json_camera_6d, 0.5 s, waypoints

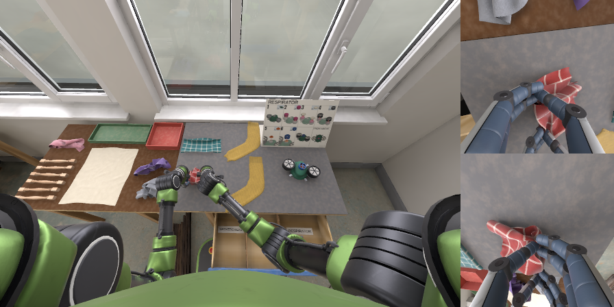R -143 151 895, -24 41 88, 3 91 -42, 0, tips 0 -6 146, 12 7 146, -12 6 148. L -239 148 896, -3 41 91, 25 -88 40, 0, tips 0 4 144, 12 1 144, -12 -6 147. Base. Head 0 57. Camera 1651, 0 -54 -84
{"right": {"position": [-0.143, 0.151, 0.895], "rotation": [0.970, 0.078, 0.232, 0.027, 0.909, -0.416], "gripper": 0.000, "thumb": [0.000, -0.006, 0.146], "index": [0.012, 0.007, 0.146], "middle": [-0.012, 0.006, 0.148]}, "left": {"position": [-0.239, 0.148, 0.896], "rotation": [-0.968, -0.240, 0.074, 0.249, -0.882, 0.401], "gripper": 0.000, "thumb": [0.000, 0.004, 0.144], "index": [0.012, 0.001, 0.144], "middle": [-0.012, -0.006, 0.147]}, "base": [0.000, 0.000, 0.000], "head": [0.002, 0.999]}

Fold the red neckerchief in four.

{"right": {"position": [-0.144, 0.188, 0.900], "rotation": [0.969, 0.074, 0.237, 0.026, 0.920, -0.391], "gripper": 0.000, "thumb": [0.000, 0.009, 0.139], "index": [0.012, -0.001, 0.143], "middle": [-0.012, -0.007, 0.142]}, "left": {"position": [-0.240, 0.186, 0.901], "rotation": [-0.968, -0.241, 0.072, 0.249, -0.890, 0.381], "gripper": 0.000, "thumb": [0.000, -0.020, 0.130], "index": [0.012, 0.015, 0.136], "middle": [-0.012, 0.016, 0.136]}, "base": [0.000, 0.000, 0.000], "head": [0.002, 0.999]}
